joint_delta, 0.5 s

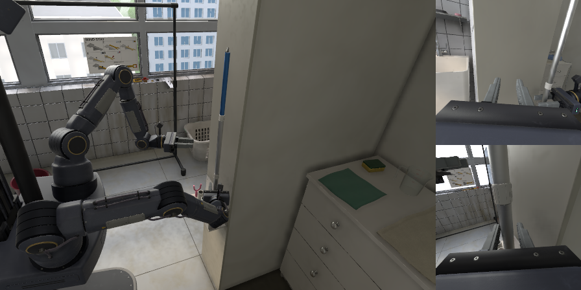R joints -7 92 -1 49 -92 -57 40, 635 162 838, 20 97 -14, 98 -20 0, 34. L joints 38 45 0 116 -55 -74 -4, 546 328 971, 97 -25 1, -25 -97 0, 32. Torso joints 542. Base. Camera 344 -795 1715, 24 80 -55, 97 -24 7

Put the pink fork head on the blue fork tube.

R500499500501500500500500 L503657481461625475400500 B500500500
